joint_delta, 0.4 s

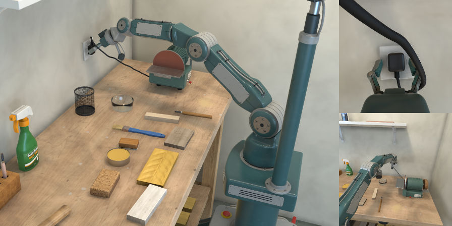R joints 16 50 46 25 35 -32, 818 -176 202, 79 2 -61, -3 100 0, 56. Base. Camera -52 1477 926, 26 -84 -49, -95 -32 5

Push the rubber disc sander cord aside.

R504449572516485480501 B500500500
